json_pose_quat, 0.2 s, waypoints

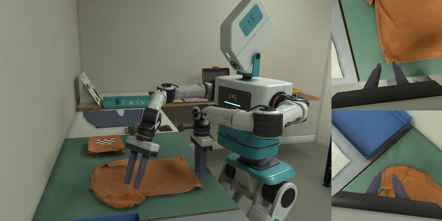R 648 25 893, 36 12 -93, 34 -94 1, 40. L 357 57 882, -1 0 -100, -27 -96 0, 41. Base. Camera 1007 901 1416, -48 -84 -25, -87 50 1
{"right": {"position": [0.648, 0.025, 0.893], "rotation": [0.029, -0.967, -0.168, -0.191], "gripper": 0.040}, "left": {"position": [0.357, 0.057, 0.882], "rotation": [0.000, -0.990, 0.138, 0.003], "gripper": 0.041}, "base": [0.000, 0.000, 0.000]}

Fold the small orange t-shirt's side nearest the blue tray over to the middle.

{"right": {"position": [0.642, 0.030, 0.874], "rotation": [0.034, -0.964, -0.181, -0.191], "gripper": 0.038}, "left": {"position": [0.354, 0.057, 0.866], "rotation": [-0.003, -0.990, 0.139, 0.002], "gripper": 0.038}}
